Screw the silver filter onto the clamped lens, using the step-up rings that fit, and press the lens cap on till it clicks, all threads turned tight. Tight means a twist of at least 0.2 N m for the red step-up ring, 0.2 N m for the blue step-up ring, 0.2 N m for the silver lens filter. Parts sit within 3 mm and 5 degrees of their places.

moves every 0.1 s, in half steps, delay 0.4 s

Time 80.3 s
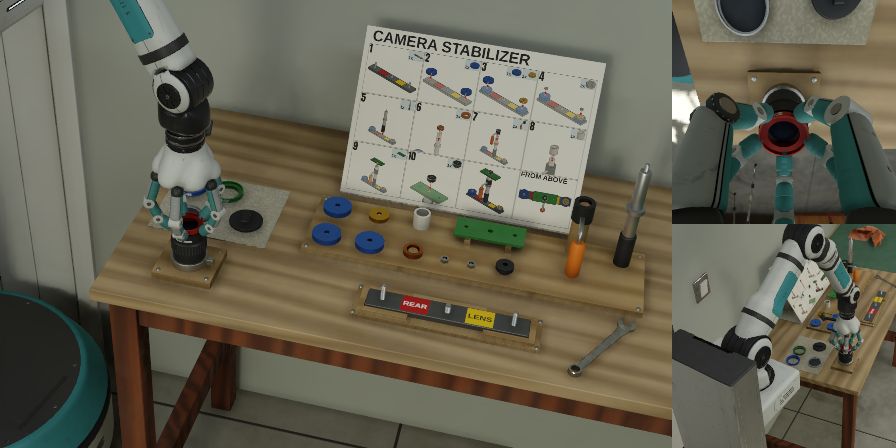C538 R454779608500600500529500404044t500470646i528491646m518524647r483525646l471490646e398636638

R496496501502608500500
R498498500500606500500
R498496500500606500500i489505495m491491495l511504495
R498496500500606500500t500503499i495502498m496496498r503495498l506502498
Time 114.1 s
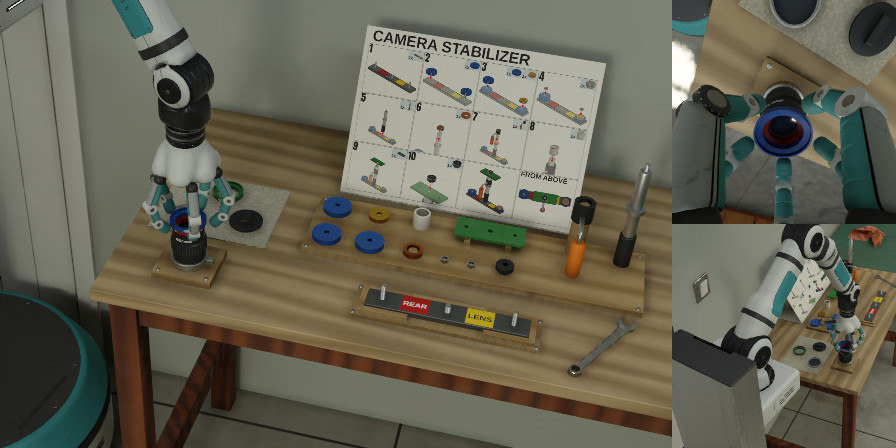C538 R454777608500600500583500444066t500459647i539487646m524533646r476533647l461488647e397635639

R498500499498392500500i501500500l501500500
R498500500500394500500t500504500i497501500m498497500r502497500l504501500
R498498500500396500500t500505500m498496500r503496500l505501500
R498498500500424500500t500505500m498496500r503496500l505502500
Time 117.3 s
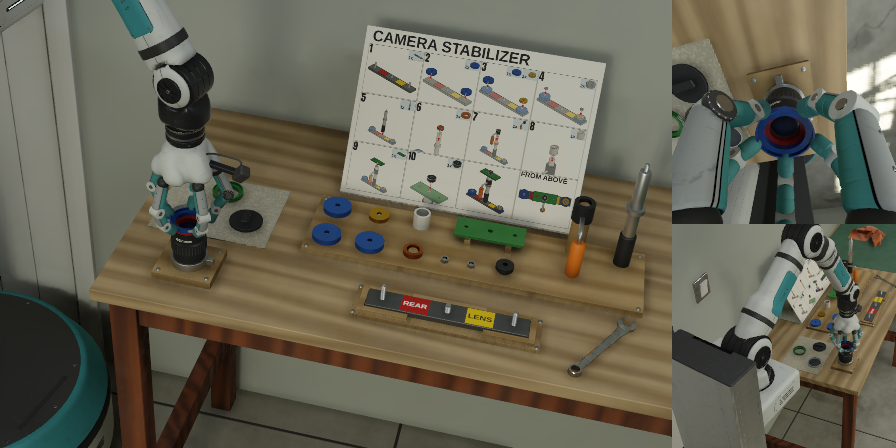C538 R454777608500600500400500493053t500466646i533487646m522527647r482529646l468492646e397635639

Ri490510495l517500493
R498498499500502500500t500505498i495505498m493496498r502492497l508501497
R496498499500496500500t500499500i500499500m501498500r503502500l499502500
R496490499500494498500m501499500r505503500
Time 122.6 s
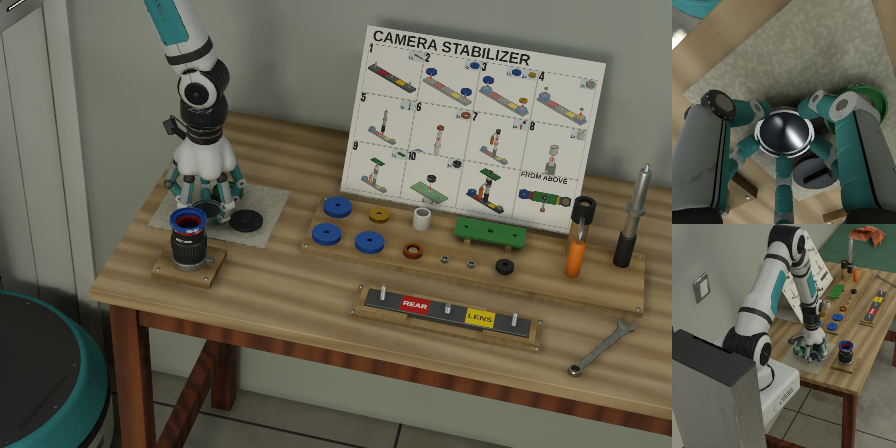C538 R458798642499600500598501478053t500466646i533489646m521528646r479528646l468489646e411646653

R494438466500404500500
R494444458500404502500
R492452450500404502500
R491458447500406500500
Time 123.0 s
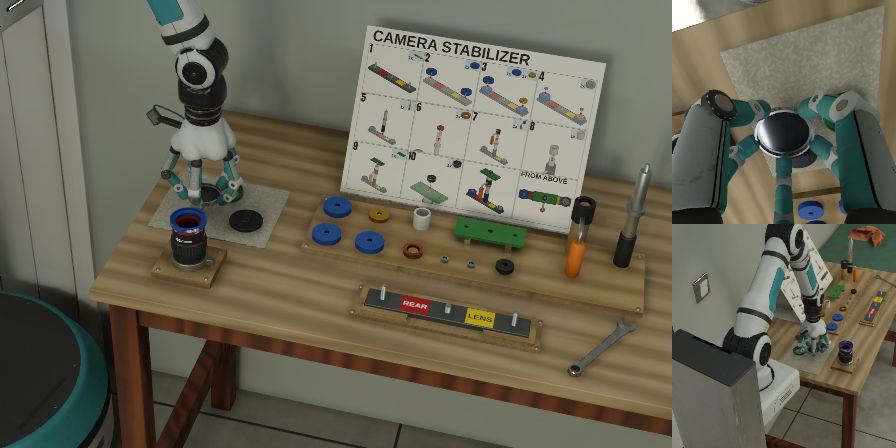C538 R458787640500600500598500522053t500466646i533489646m521528646r480528646l468489646e406639654

R490464443500406500500
R490470441500408500500
R491476438500410500500
R491482438500410500500
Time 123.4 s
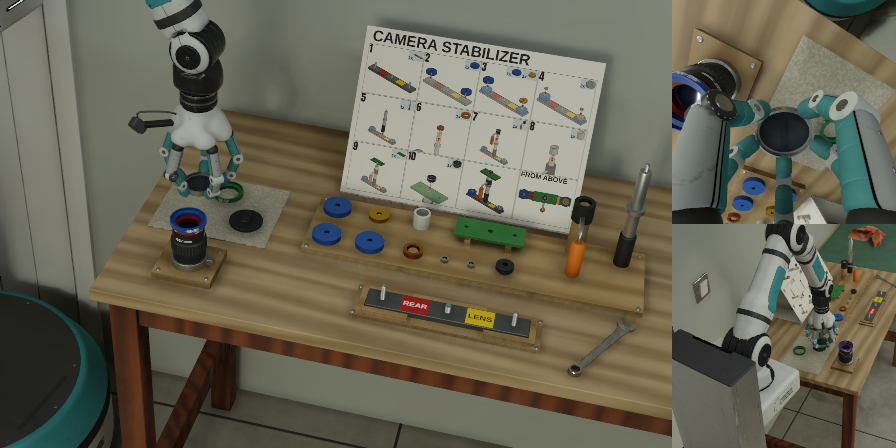C538 R457775631500600500559500580053t500466646i533489646m521528646r480528646l468489646e399632651

R490492441500408500500
R490500449500404500500
R493506463498410500500
R497508478498428500500
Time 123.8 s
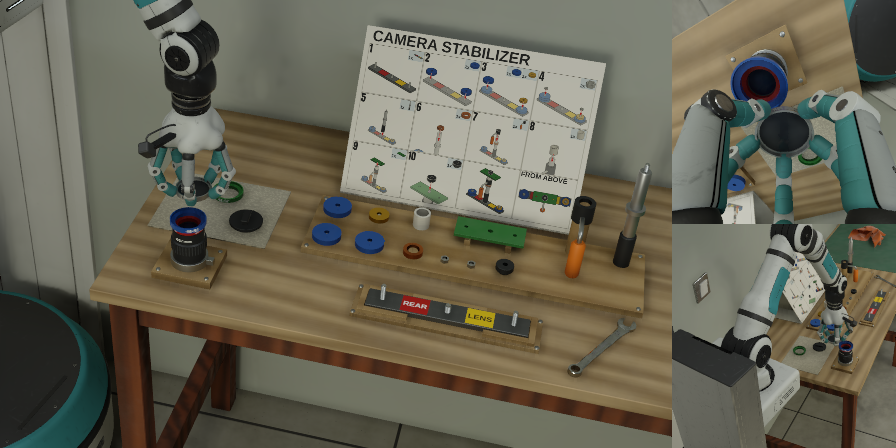C538 R455770618500600500496500600053t500466646i533489646m521528646r480528646l468489646e395629646

R498508492500454500500
R496504499500480500500
Ri488503496r508491496l511504496
hold
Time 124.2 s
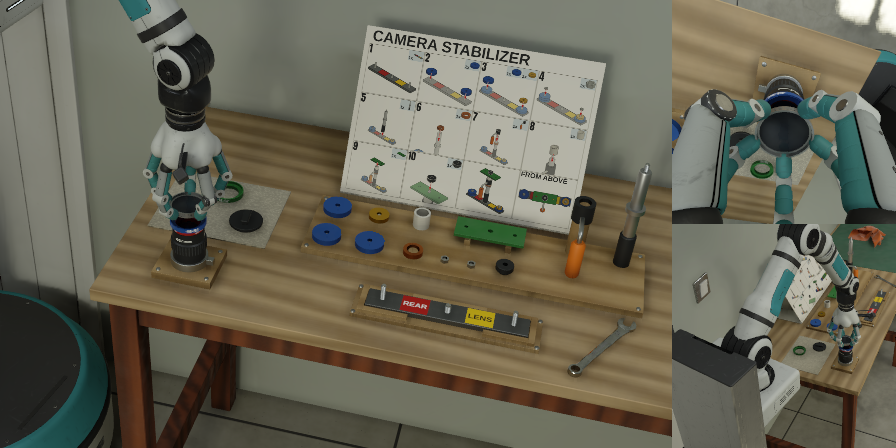C538 R454770608500600500435500576053t500466646i533489646m521528646r480528646l468489646e394631641

hold
R500506498500500498500
R500516498
R498518500
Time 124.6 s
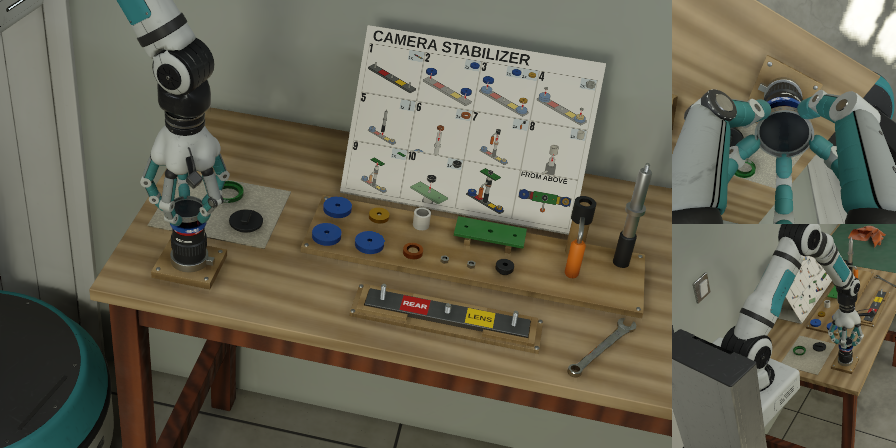C538 R454771608499600500425500566053t500466646i533489646m521528646r480528646l468490646e394632640

R498512500502506500500
R498506500502544500500
R498502499500584498500
R498502499500604500500
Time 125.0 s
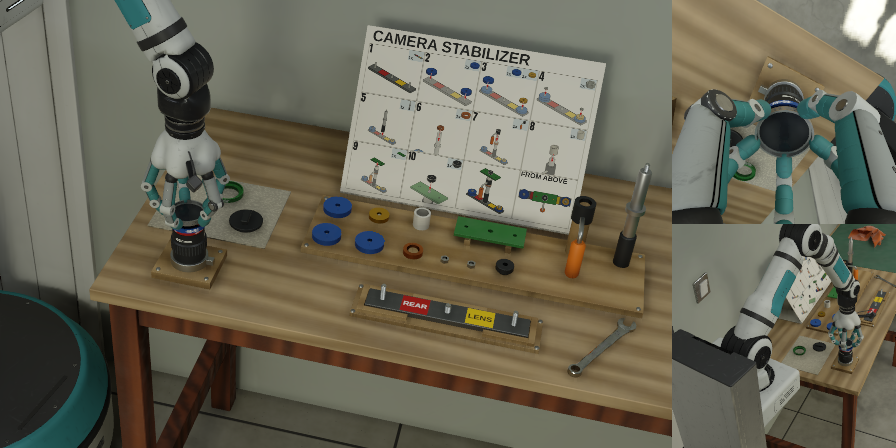C538 R454774608500600500425500566053t500466646i533489646m521528646r480528646l468490646e395633640

R498502500500608500500
R498502500500610500500
R498502500500608500500i489505496m491492496l512503496
R498502500502608500500
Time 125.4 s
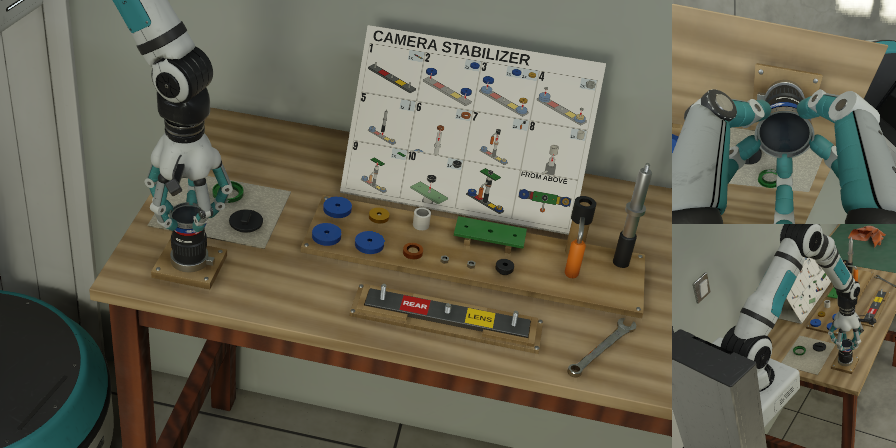C538 R454775608501600500457500590053t500466646i533489646m521528646r480528646l468490646e396634639

R498502500502610500500
R498502500500610500500
R498502500500608500500
R498500500500608500500
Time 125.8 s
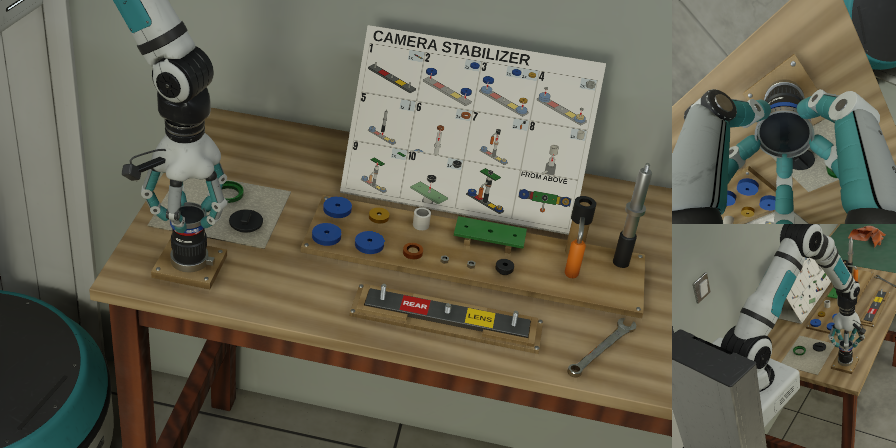C538 R454775608500600500534500594053t500466646i533489646m521528646r480528646l468490646e396634639

R498502500502608500500
R498502500502610500500
R498500500500610500500
R500500500500608500500
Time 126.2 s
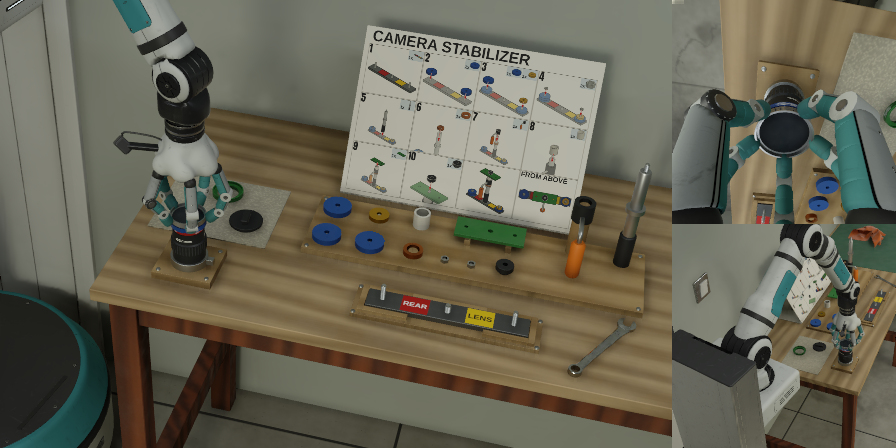C538 R454775608500600500591500541053t500466646i533489646m521528646r480528646l468490646e396634639

R500502500500608498500
R500502500500610498500
R500500500502610500500
R500500500502608500500
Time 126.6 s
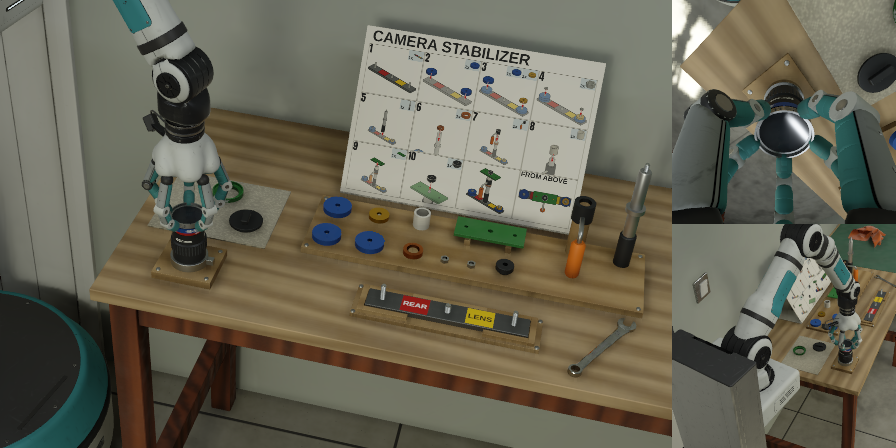C538 R454775608500600500593500464053t500466646i533489646m521528646r480528646l468489646e396634639

R500500500500608500500
R500500500500608498500
R500500498500608498500
R500500498500610498500
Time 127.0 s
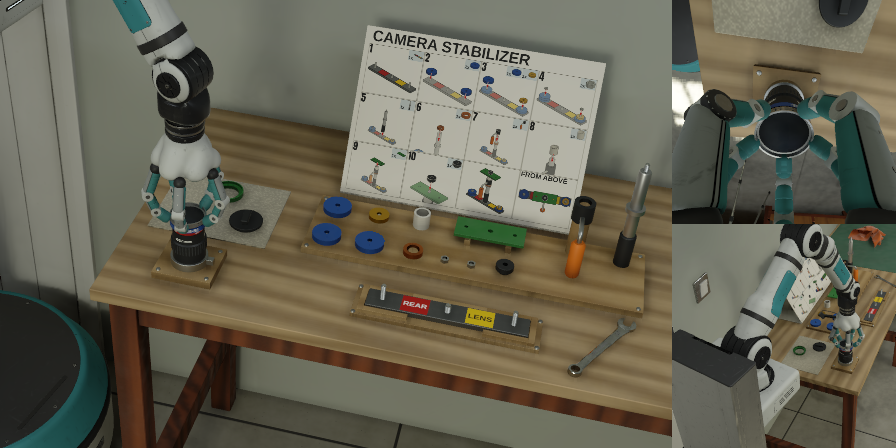C538 R454775608500600500539500408053t500466646i533489646m521528646r480528646l468489647e396634639

R500500500500610500500
R500500498500608500500
R498500499500608498500
R498500499500608498500t500506498i490504497m493492497r507491496l511503496
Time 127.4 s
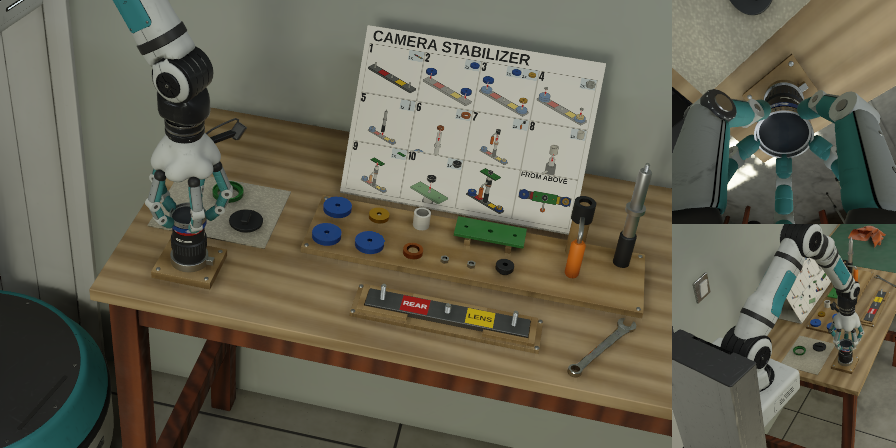C538 R454775608500600500463500407053t500466646i533489646m521528646r480528646l467489647e396634639

R498500499502608500500t500503499i496502499m497496499r503496499l505501499
R498500499502608500500t500499500i500500501m499500500r500500501l500500501
R498500499500582500500i501500500m500501500r500501500l499500500
R498502500498538500500t500499500r500501500
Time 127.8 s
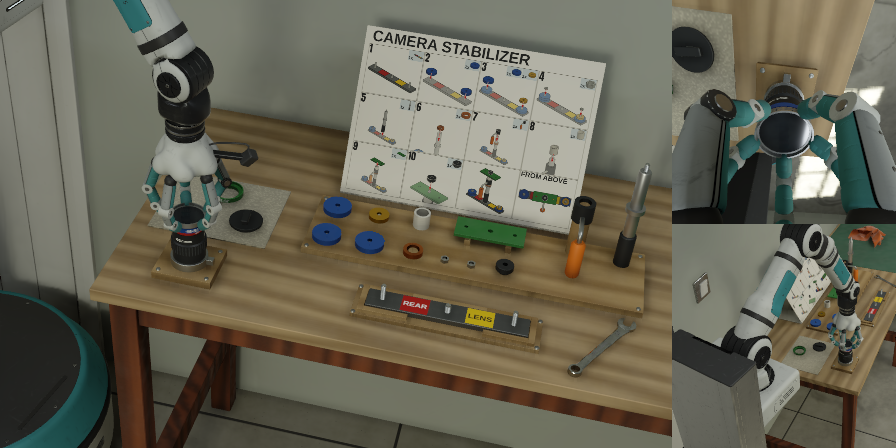C538 R454775608500600500408500462053t500466646i533490646m521528646r480528646l468490647e396634639

Rt500499500i501500499m500501500r500501499l499500499
Rt500498500i502499500m501501500r499501500l498499500
Rt500496500i504499500m502503500r497503500l496498500
Rt500497500
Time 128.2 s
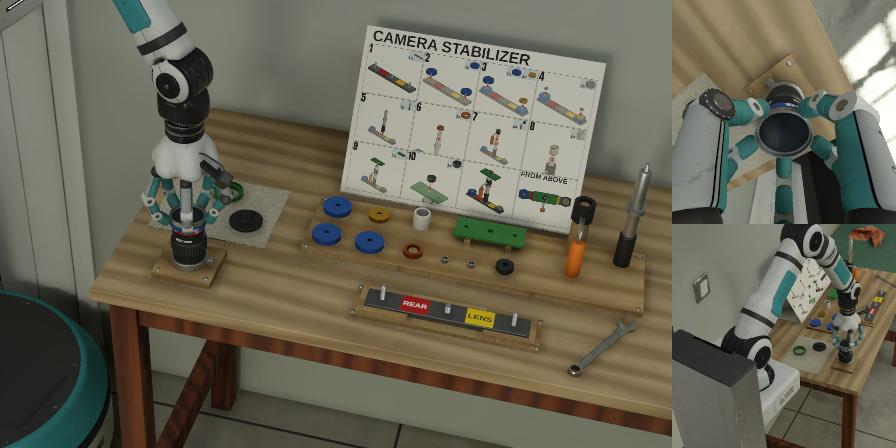C538 R454775608500600500404500526056t500464646i534489647m522530646r479530647l466489647e396634639

Rl497499500
R498496499500472500500t500499500
R498498499500430500500t500499500
R498498499500402498500i501499500
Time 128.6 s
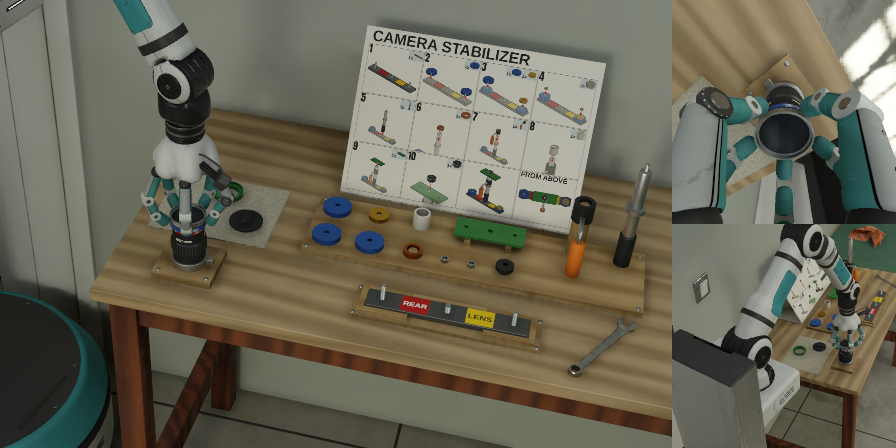C538 R454775608500600500404500527062t500461646i537488646m523532647r477531647l463488647e396634639

R498498500500394500500
R498498500500394500500
R498500500500394500500t500499500
R498498499500392500500
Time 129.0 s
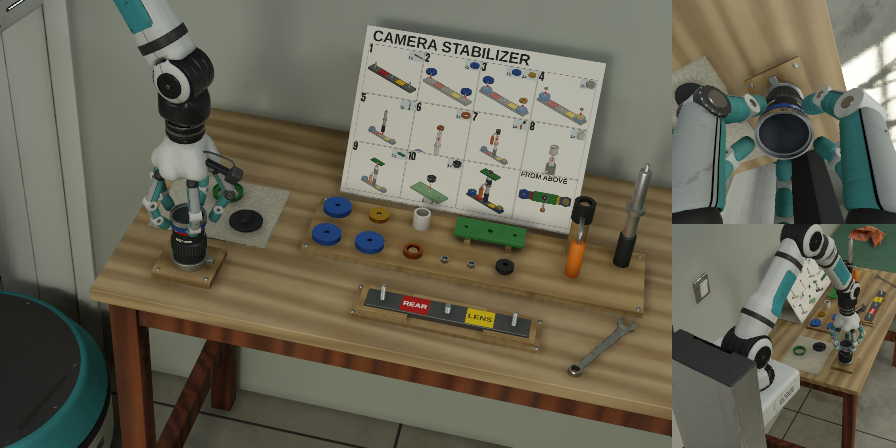C538 R454775608500600500400500494065t500460646i538488647m524533647r476533647l461488647e396634639

R498498499500392500500
R498498499500394500500
R498498500500394500500
R498498500500392500500
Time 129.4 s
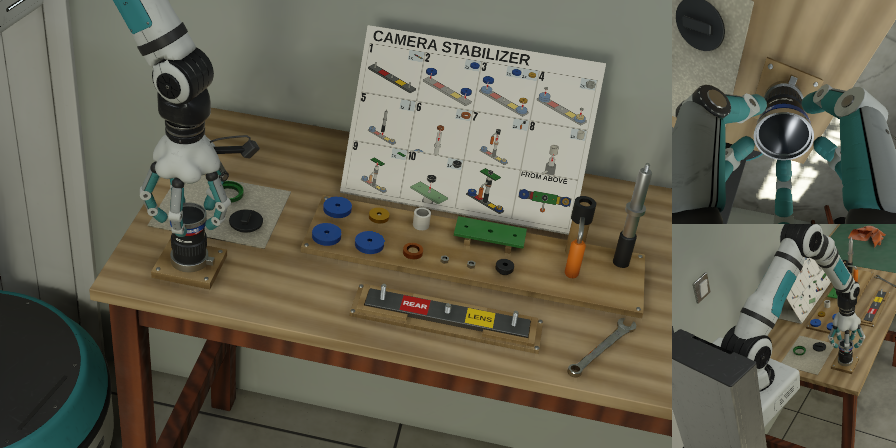C538 R454775608500600500434500425066t500459646i539487647m524533647r476533647l461488647e396634639

R498498500500392500500
R498498499500392500500
R498498499500394500500
R498498500500394500500
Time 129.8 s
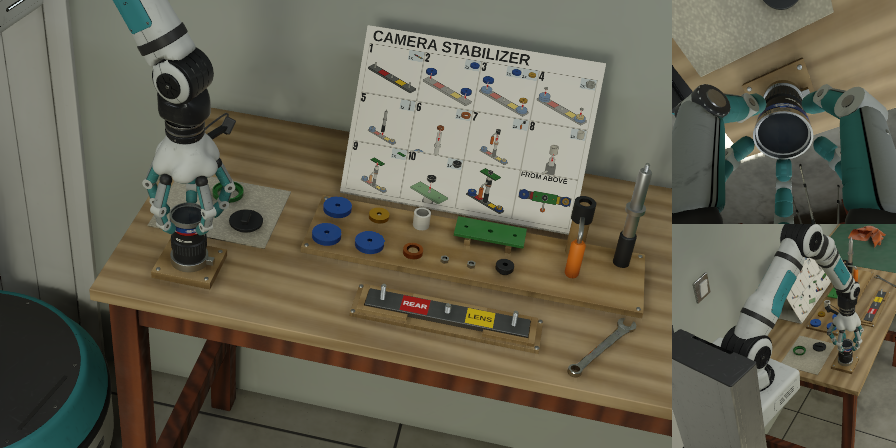C538 R454775608500600500507500400066t500459646i539487647m524533647r476533647l461488647e396634639

R498498500500392500500
R498498500500392500500
R498500499500394500500
R498500499500394498500
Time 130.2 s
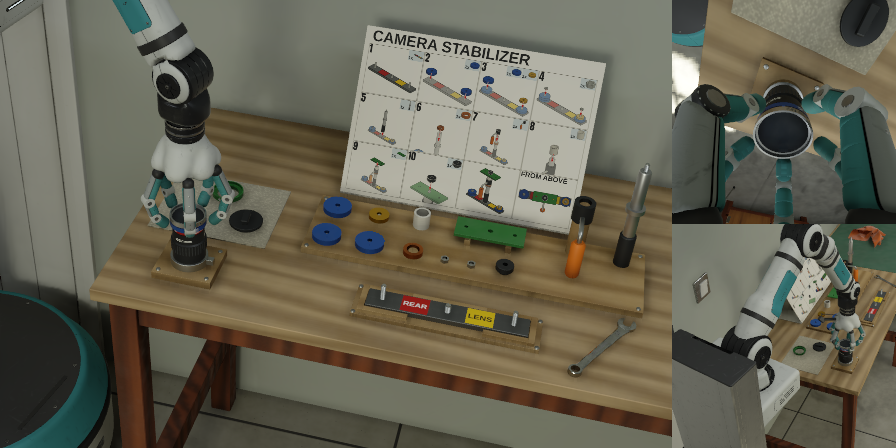C538 R454775608500600500576500435066t500459646i539487647m524533647r476533647l461488647e396634639

R498498499498392499500
R498496500498392500500r501499500l501500500
R498498500500392500500t500503500i496501500m498497500r503496500l504501500
R498500500500394500500t500504500i495502500m497496500l505502500
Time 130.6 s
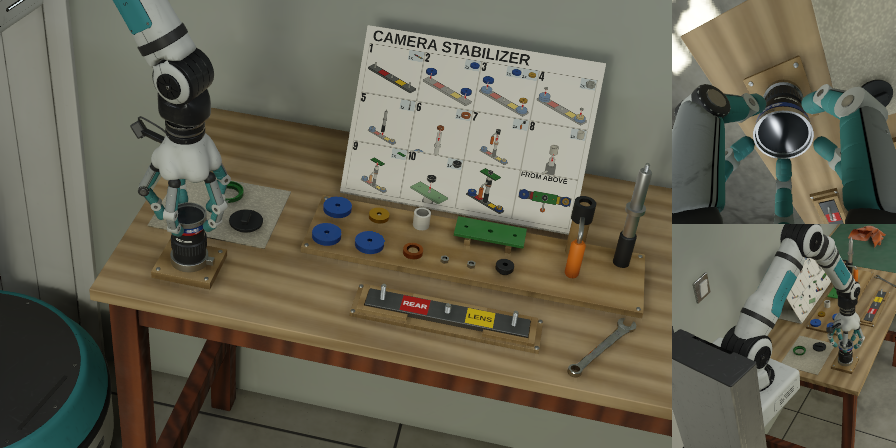C538 R454775608500600501600500509066t500459646i539487647m524533647r476533647l461488647e396634639

R498498499500422500500t500504500m497496500r503495500l505502500
Rt500504501i495502500m497496500r503496500l505502500
R498498499500522500500t500504501i495502500m497496500l504501500
R498498500500572500500t500502500i500499500m500499500r501499500l501500500
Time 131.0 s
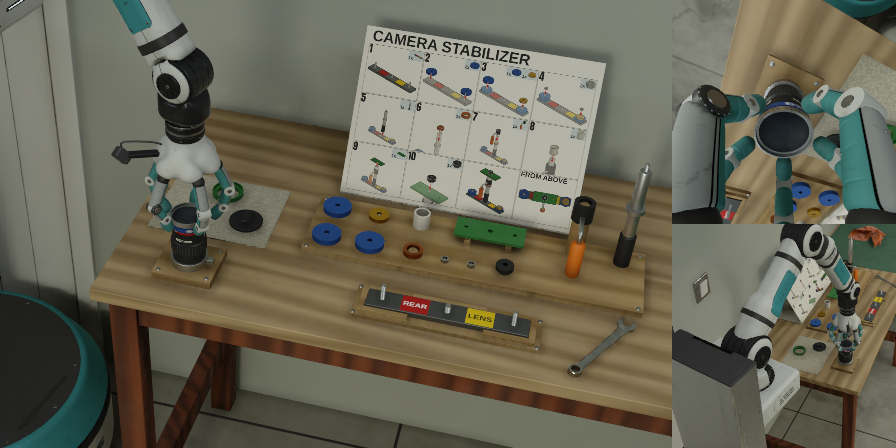C538 R454775608500600500563499578062t500460646i538487647m523532647r477531647l463488647e396634639

R498498500500600500500t500503499i495502498m497496498r504495498l506501498
R498500500500606500500t500506497i490504496m494492496r506490496l511503496
R498500500500606500500t500509496i487505495m491489495r508488494l514504494
R498498500500608500500
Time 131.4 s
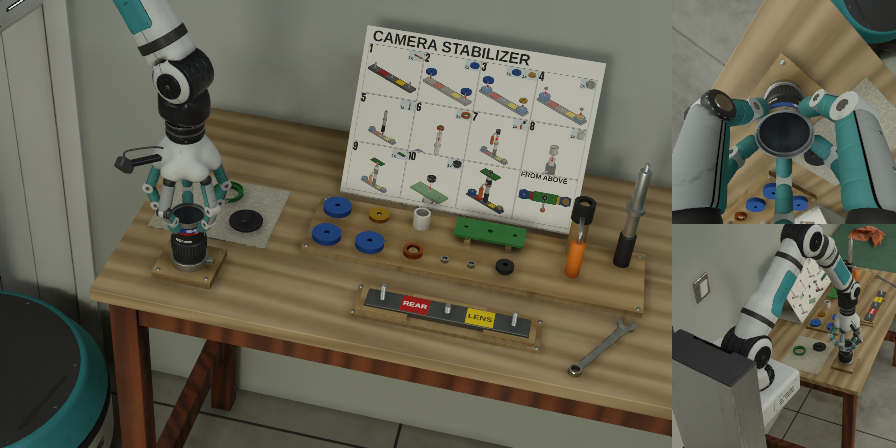C538 R454775608500600500555500584055t500464647i535489647m521529647r480528647l467490647e396634639

R498498500500608500500m492491496r507489495
R496498501500608498500l513503495
R498496500501608498500m493491496
R498496500502608500500
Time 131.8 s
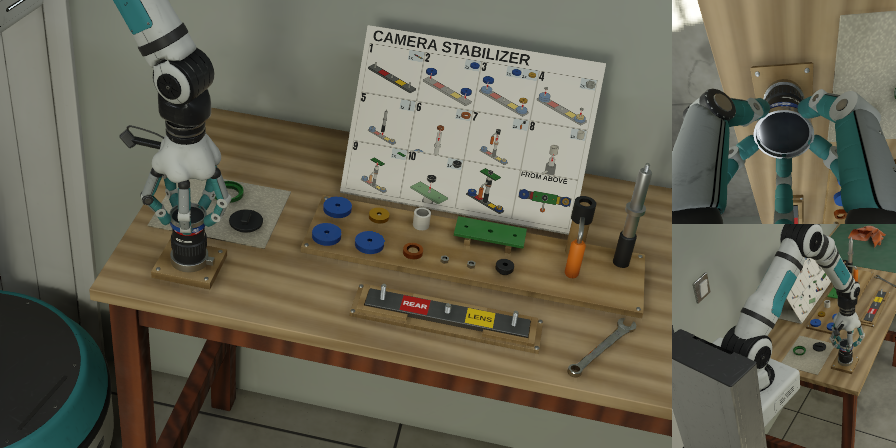C538 R454775608500600500598500521053t500464646i534489646m520527646r480527646l467490647e396634639

R498498500502608500500
R498498500500606500500
R498496500500608500500
R498496500500608500500
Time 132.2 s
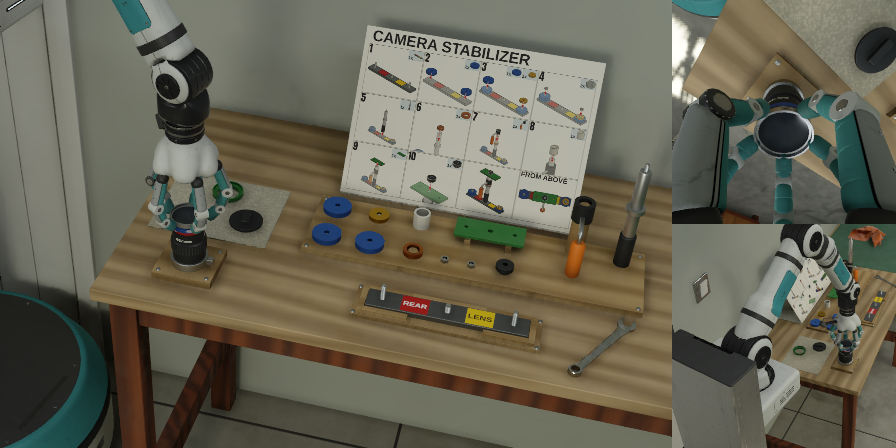C538 R454775608501600500583500444053t500464646i533489646m520528646r480527646l467490647e396634639

R498496500500608500500
R500496500500606498500
R500498500500606498500
R500496500501608498500
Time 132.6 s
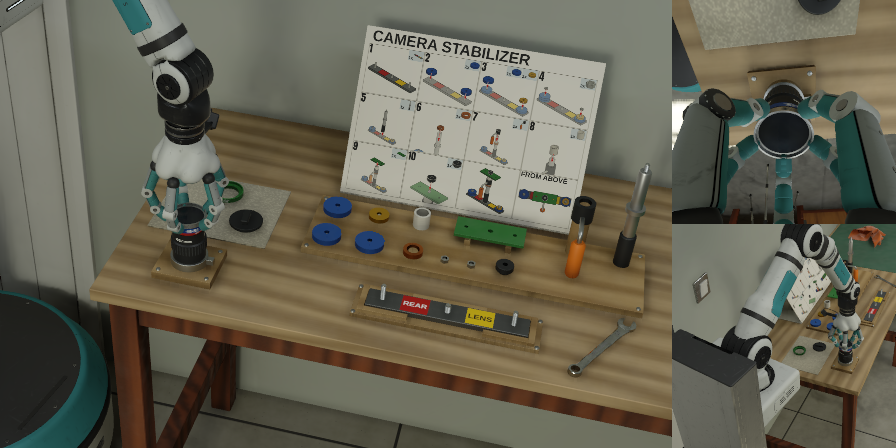C538 R454775608500600500518500402053t500464646i533489646m520528646r480527646l467490647e396634639

R500496500502608500500
R500496500500608500500
R500496500500608500500i489504496m493491496r506489495l513502495
R500496500500606498500t500504499i495502498m497496498r503495498l507501498
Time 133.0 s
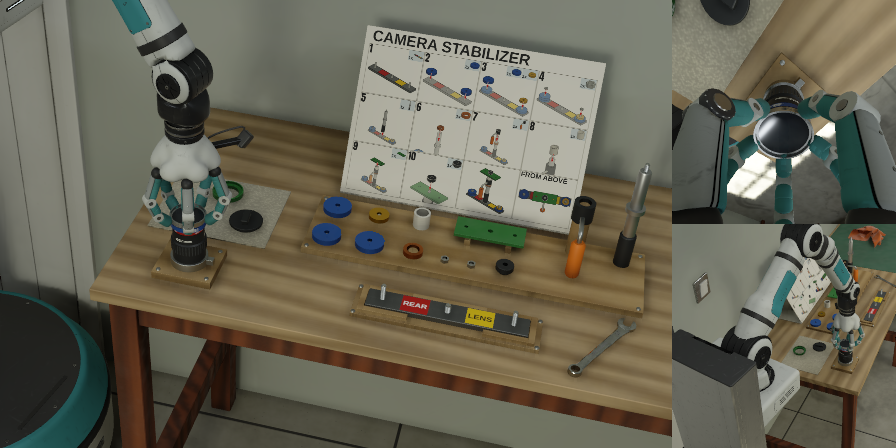C538 R454775608500600500443500418053t500465646i533489646m520528646r480527646l467490647e396634639

R500496498500604498500t500499500i500499500m500499500r500500501l499500500
R500496498500576500500m501500500r500501500
Rt500499500i501500500
R500498500500478500500t500499500i501500500m500501500r500500499l500499500
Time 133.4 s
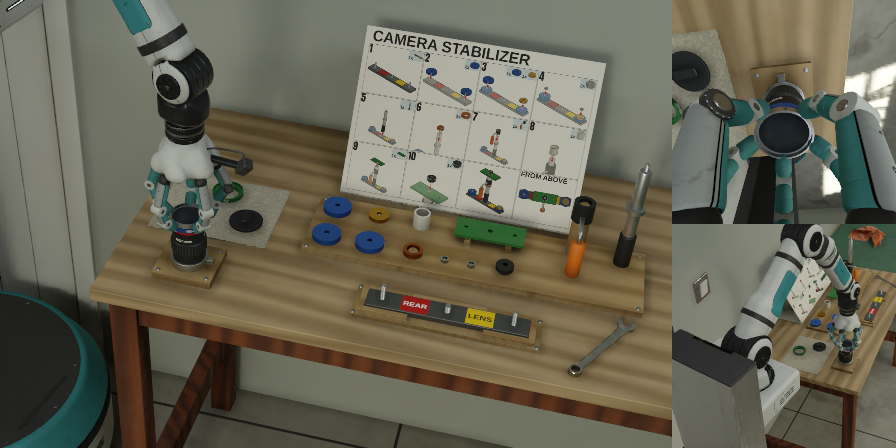C538 R454775608500600500401500483053t500465646i533490646m520528646r480527646l467490647e396634639

R498498500500428498500t500498500i502500500m500501500r499500500l499499500
R498498499500400498500t500496500i503499500m502503500r498502500l497498500
R498498499500394500500t500498500i503499500l497499500
R498500500500394500500r498502499
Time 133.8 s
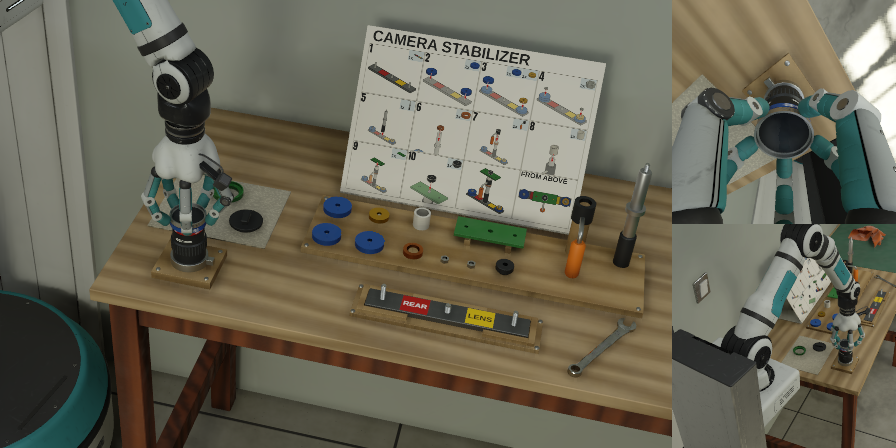C538 R454775608500600500403500524057t500463646i535489647m521529647r479529647l465490647e396634639

R498500500500392500500r499502500l498499500
R496498499500392500500t500499500m501501500r499502500
R496498499500392500500
R498498500500394498500
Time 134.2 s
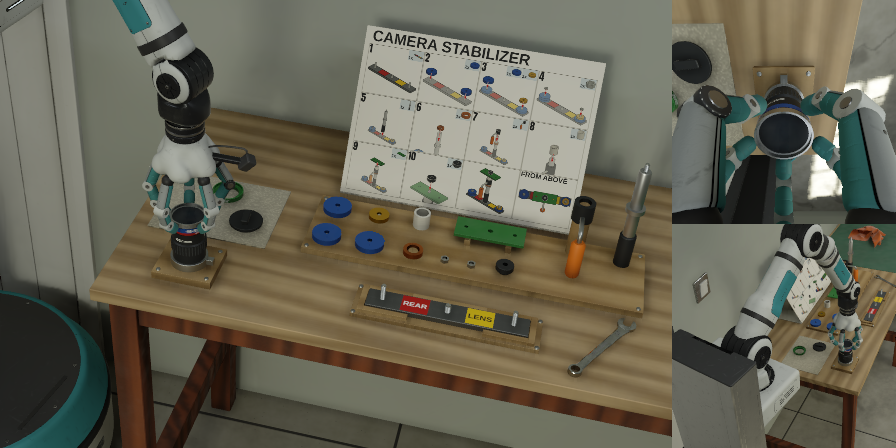C538 R454775608500600500411500455062t500460646i538488647m523532647r477531647l463488647e396634639

R498498500500394498500
R498498499500392500500
R498498499498392500500
R498498500498394500500
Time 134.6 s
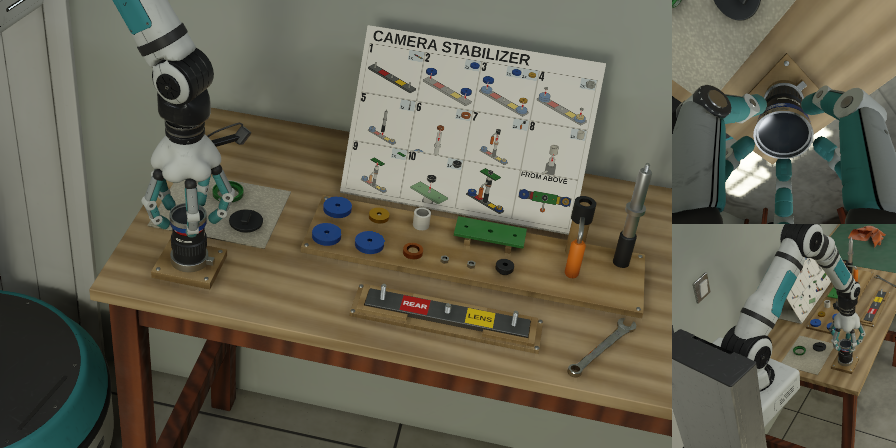C538 R454775608500600500470500405065t500459646i538488647m524533647r476533647l461488647e396634639

R498498500500394500500
R498498500500392500500
R498498499500392500500
R498498500500392500500
